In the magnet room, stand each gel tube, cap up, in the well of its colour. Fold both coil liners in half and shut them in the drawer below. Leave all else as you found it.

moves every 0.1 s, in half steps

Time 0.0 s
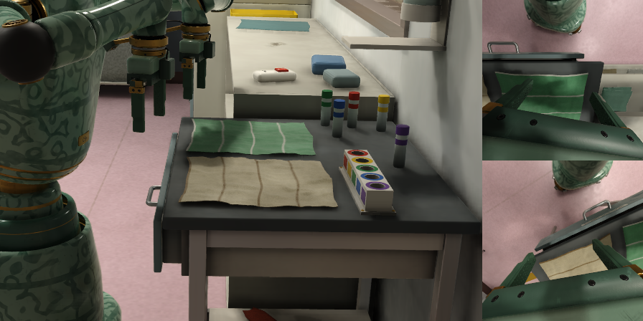C519 R459593574500600500523500597110e418550516 L477599665500600499522501597110e489548736

hold
R500498500 B500499503
B500498512
B499496525
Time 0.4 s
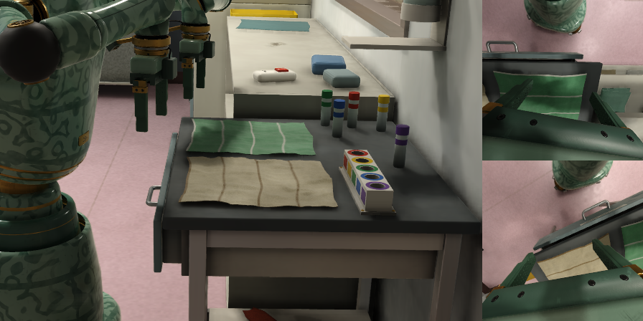C519 R461593575500600500520500598110e420550516 L477599666500600499520501598110e487548737

L499498502 B499494537
B499492548
B499491557
B499490564
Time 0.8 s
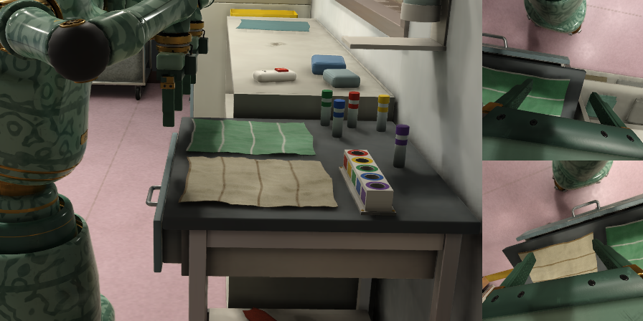C519 R470593584500600500507500600110e438550521 L473599677500600499507501600110e473548749

B499489570
B499488573
B498487575
B498487576
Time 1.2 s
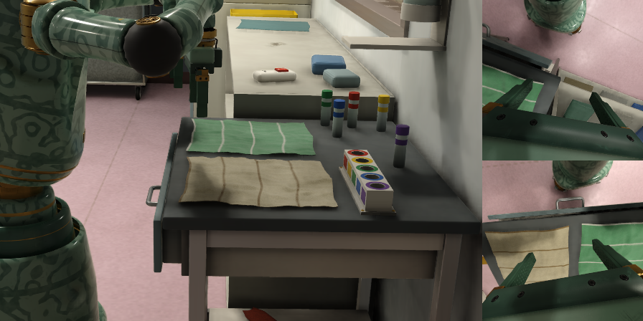C519 R482593602500600500485500599110e465550533 L464599693500600499484501599110e448548764

B499488573
B499489568
B499490561
B499492552
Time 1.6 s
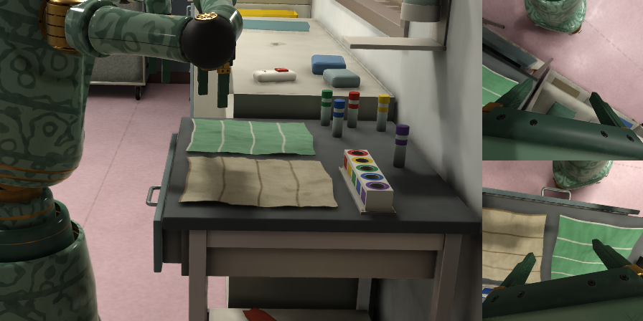C519 R489593623500600500463500593110e487550550 L451599707501600499462501593110e422548772

B499493543
B499495532
R498500499 B500497520
B500499508
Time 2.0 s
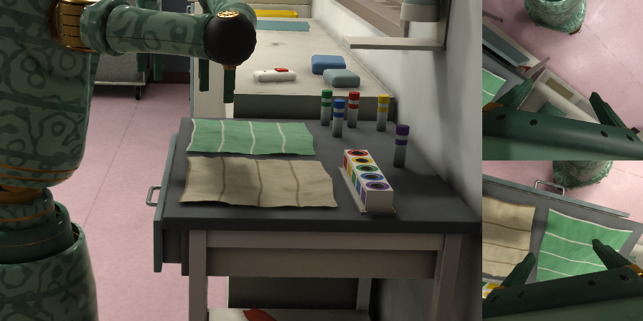C519 R490593631500600500455500589110e496550560 L445599712501600499454501589110e409548774

hold
hold
hold
hold
R501498498502502501460 L500498500500500500460
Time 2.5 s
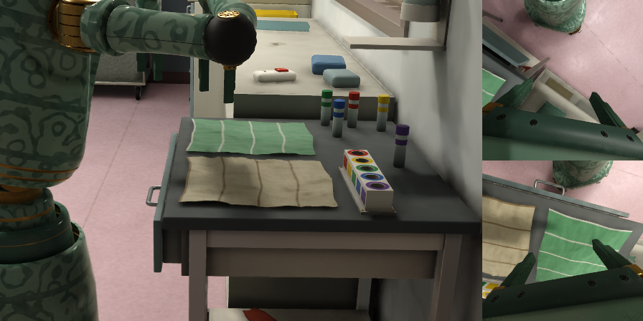C519 R490593631500600500455500589110e496550560 L445599712501600499454501589110e408548774

R502498494504508501460 L500498500500498500460
R509496487509518502460 L502498501500494500460
R518494476516530506480 L502498504498492499460
R530492462525546508500 L505496507500486497500
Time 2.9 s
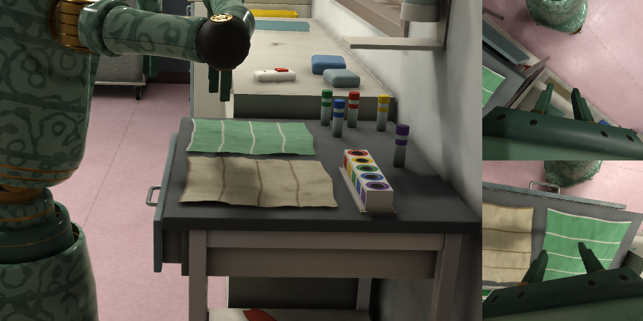C519 R493592628498600507467492594058e492551553 L446598712501600499451502587030e408548774

R539488452531560511500 L508494509500480497500
R543486447535566512500 L511490515500474497500
R545486449536568513500 L513490519500466497500
R542484452536568513500 L513490522500462494500
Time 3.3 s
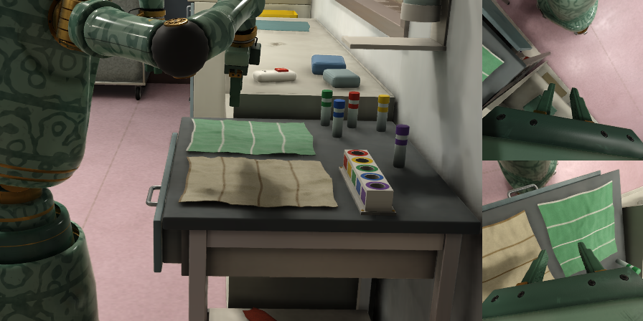C519 R502590617499594533516467593058e473550534 L448597716503600499435503576030e406548775

R541484453536568513500 L513490522500458494500
R540486458536570513500 L511490520498456496500
R538486459536570513500e418484466 L510490519500456494500
R533486462536570510500e426496475 L507490517500454494500
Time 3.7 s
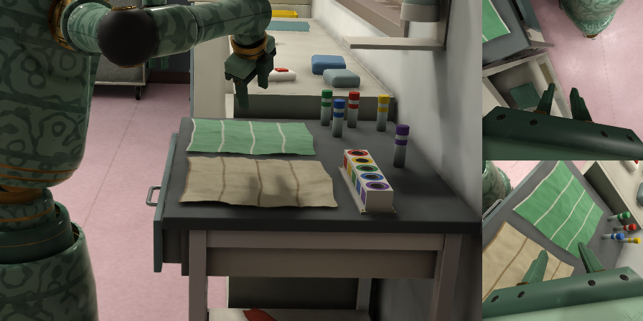C519 R511587607514582555563450559058e454545524 L451595720507600500414506550030e403549777

R531486464536570510500e428494480 L504490514498454493500
R531486461536570513500e437496485 L502492513498454493500
R533488459536568513500 L501494514498454496500
R535486456536568513500 L497492516500454494500
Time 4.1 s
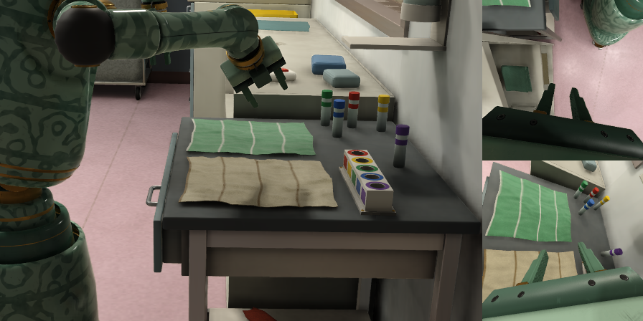C519 R518584598539568562585448503058e439544520 L452593724511599501402511516030e400550778

R535488451536568513500 L493490515500454494500
R535486448535570512500 L488488516500456494500
R536486444535570512500e464494498 L486490517498458496500
R536486441536570513500e474504499 L483490514498460496500
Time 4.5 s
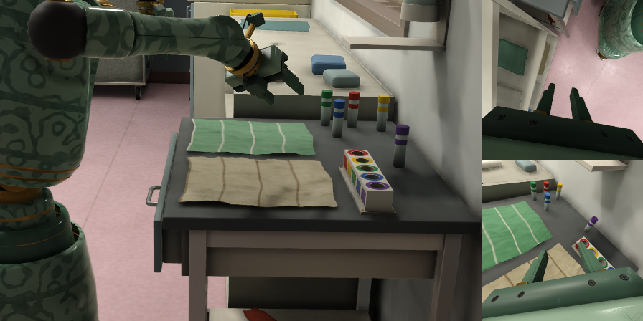C519 R526581587564557551576463447058e430542519 L450591727514599505403515482030e397550779

R538486438538570514500e486516498 L484490512498464496500
R538486435536570513500e494526498 L485490511500472497500
R535488435532564512500e506530500 L485492508500478497500
R529492448526552509500 L489496506500484497500
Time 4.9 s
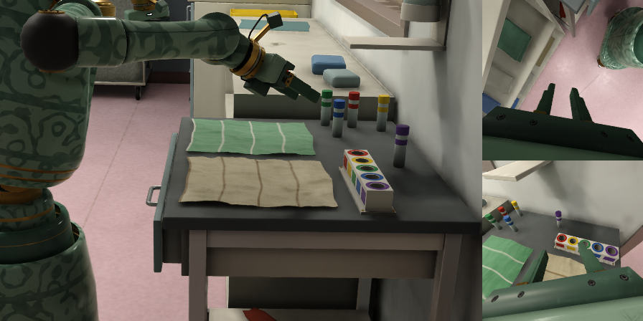C519 R534579573580553529541489409058e429547519 L446589730516599507410517460030e393550780

R520494462520540507500 L495498503500490500500
R511496478512526505500 L497498500500494500500
R505498491506512502500 L499498502
R500498497
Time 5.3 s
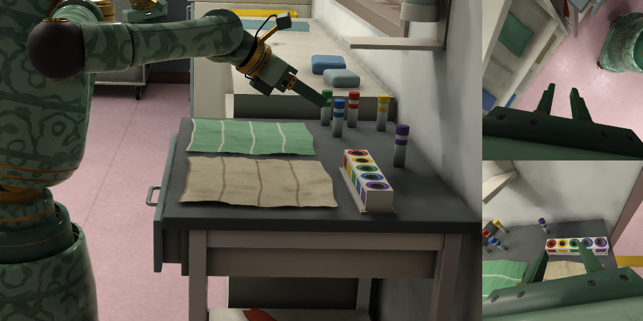C519 R537578568583553518521500402058e430549519 L446589730516598508412518455030e392550780

hold
hold
hold
R498498499 L498498499
R498496499e499508502 L498496499e507508501
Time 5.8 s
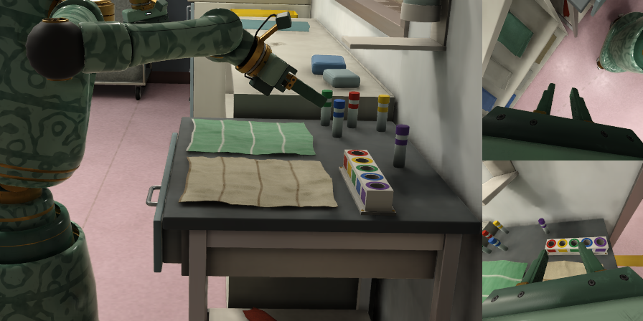C519 R537578567583553518521500402058e430549519 L446589730516598508412517455030e392550780

Re499516504 Le513514503
Re498522506 Le515516505
Re498524506 Le515514505
R500498500e499522507 L498498499e515514505
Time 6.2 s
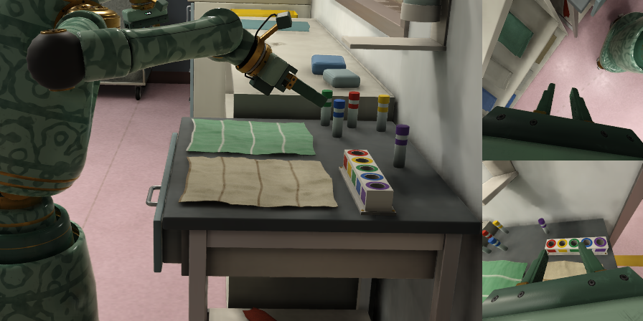C519 R537578567583553518521500402058e430553520 L445588730516598508412518455030e395554781

R500500500e500518506 L500500500e513512503
R500502500e500512503 L500502500e509508502
hold
R497498500
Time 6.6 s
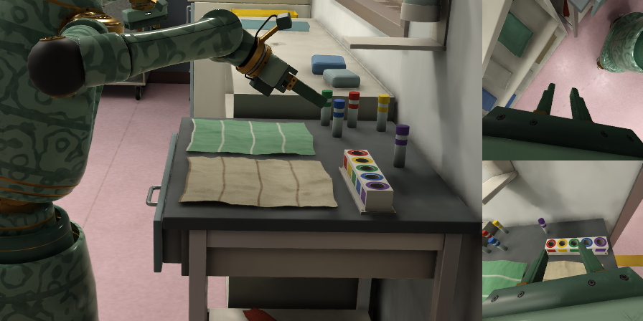C519 R537578567583553518521500402058e430556521 L446589730516598508412518455030e397555782

L500500500
R500500500
hold
hold
R502500501
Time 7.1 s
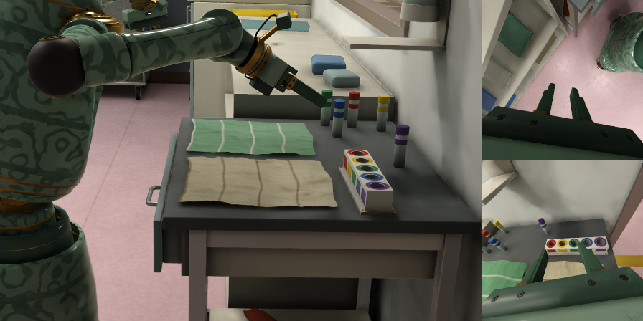C519 R537578567583553518521500402058e430556521 L446589730516598508412518455030e397555782

R509502505
R519506514499496502500
R534510525497490503500
R551514533498486506500
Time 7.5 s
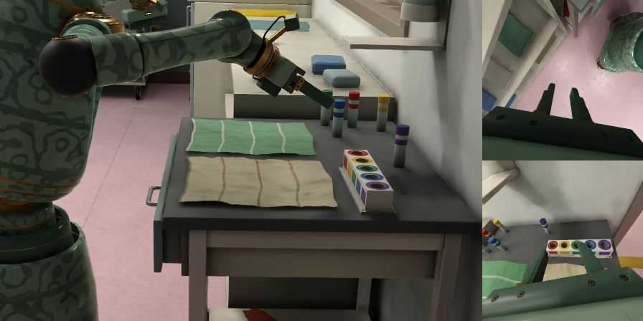C519 R542579570581554521525500403058e436556521 L446589730516598508412518455030e397555782

R564518542498484506500
R573520550498482506500
R575520551498480506500
R576520553496480507500
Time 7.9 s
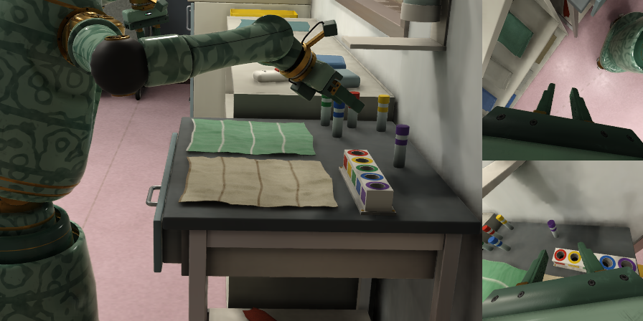C519 R555583579576558529536499407058e455556525 L446589730516598508412518455030e397555782

R579520553495480506500
R579522553496480505500
R575520551498480506500
R570518548498482506500
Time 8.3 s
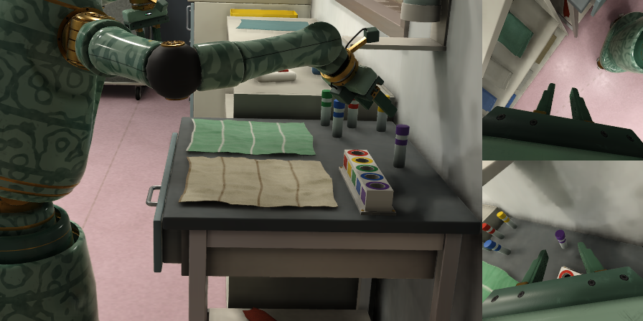C519 R575589593566564540552499415058e476560535 L446589730516598508412518455030e397555782

R562518541496484505500
R549514532497488503500e550506546
R534506522499492502500e532500533
R519500511e520498520
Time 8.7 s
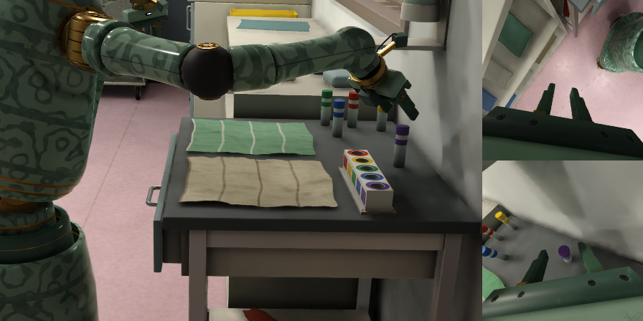C519 R586592600560567545560500420058e488561545 L446589730516598508412518455030e397555782

R507502504500498500500
hold
R498498499
hold
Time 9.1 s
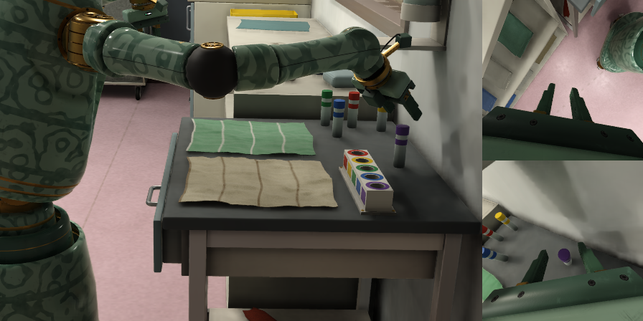C519 R587592601559567545561500421058e489561546 L446589730516598508412518455030e397555782

hold
R500502500
R500504500
R500514503
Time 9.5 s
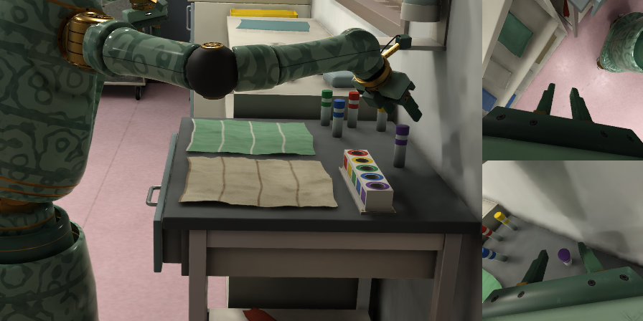C519 R587593601559567545561500421058e489561546 L446589730516598508412518455030e397556782

R503526505
R505536507
R506540508
R508536507
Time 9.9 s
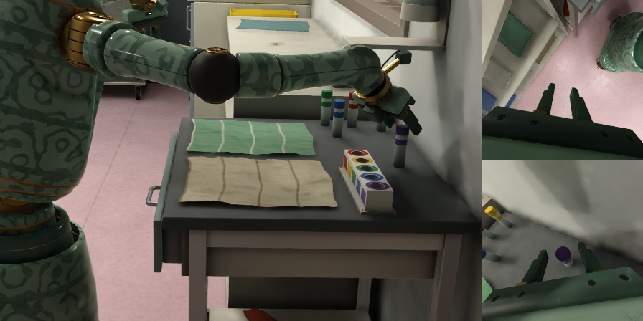C519 R589602603559567545561500421058e490564548 L446589730516598508412518455030e397556782

R505528504
R502518504
R500508503
R500502500
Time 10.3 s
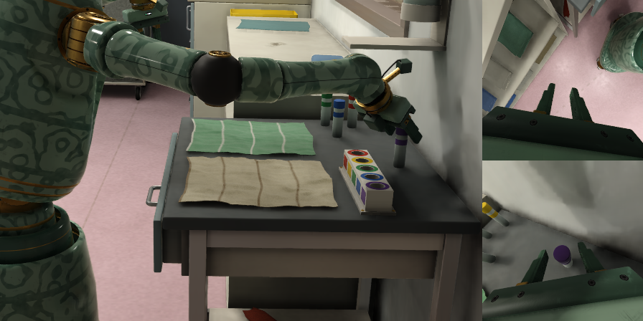C519 R589605603559567545561500421058e491565549 L446589730516598508412518455030e397556782

hold
hold
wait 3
R497496500
hold
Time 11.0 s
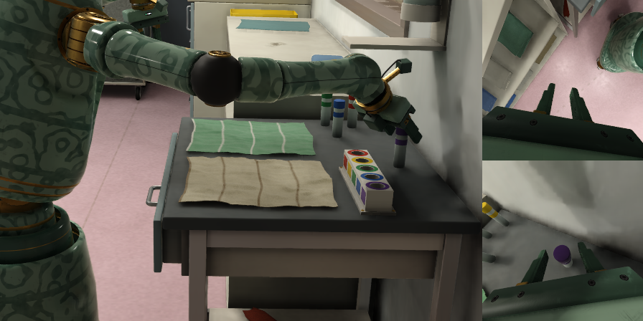C519 R589605603559567545561500421058e491565549 L446589730516598508412517455030e397556782

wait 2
R500498500500500500466
hold
R498498499
hold
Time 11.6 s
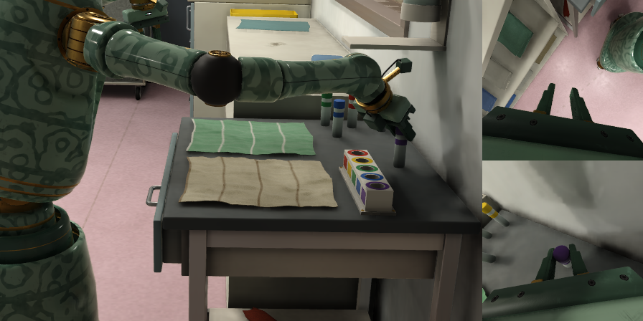C519 R589605603559567545561500421026e491565549 L446589730516598508412517455030e397556782

R498498499
R500494500
R498482499500502500500
R498464499500506500500
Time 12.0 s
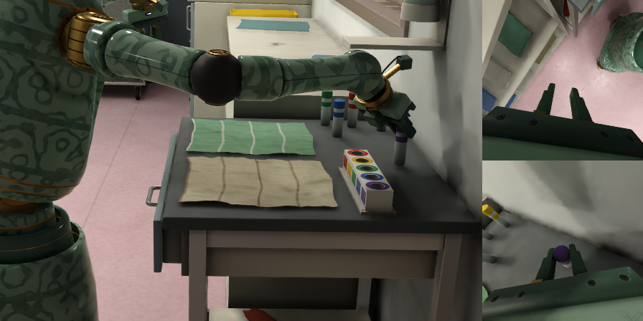C519 R589602603560567545560500420026e490565549 L446589730516598508412517455030e397556782

R496448489500510500500
R491432474500512500500
R482436450500514500500
R472454428500516500500
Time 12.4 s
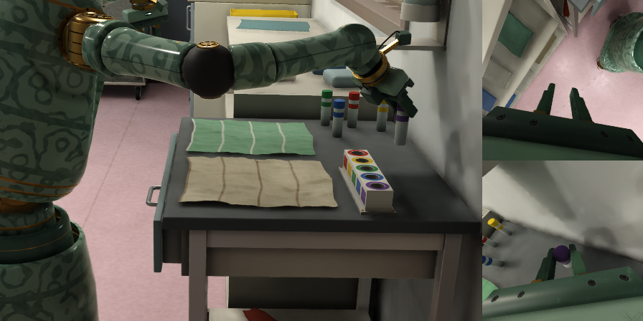C519 R587590595564567538552500414026e487561545 L446589730516598508412517455030e397556782

R467474410500516500500
R465488400500516500500
R462496398500516500500
R460498399500514500500
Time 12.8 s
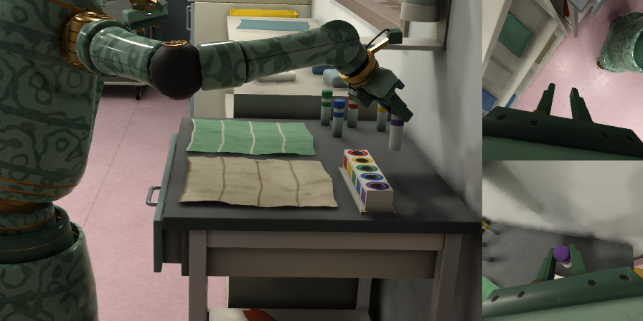C519 R580587576568567531542500409026e475559534 L446589730516598508412517455030e397556782

R462500401500514500500
R463500402499514502500
R465500403499512502500
R465502403500512500500e446502477
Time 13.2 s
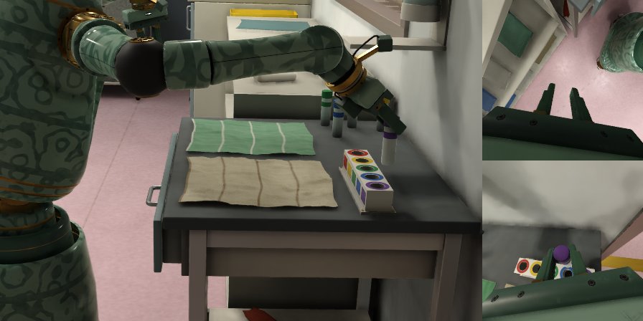C519 R571588551571567523531499405026e462557527 L446589730516598508412517455030e397556782

R469508420500512500500
R479514450500508500500
R490516475500504500500
R497512492
